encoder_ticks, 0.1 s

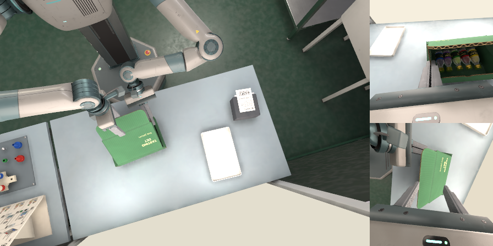R joints 112 16 -106 105 -84 74 -5, 591 -2 271, 21 1 -98, 98 2 21, 74. L joints 68 32 -96 130 -164 97 101, 598 110 112, 75 2 -66, 6 -100 4, 2. Torso joints 734. Base. Camera 798 202 1132, -14 5 -99, 34 94 0
3323,2230,840,3241,1089,2892,1996,74,2823,2415,959,3524,183,3151,3192,2,734,0,0,2048

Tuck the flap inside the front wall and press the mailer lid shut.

3309,2226,832,3238,1074,2883,2000,74,2823,2416,961,3524,186,3149,3193,0,734,0,0,2048
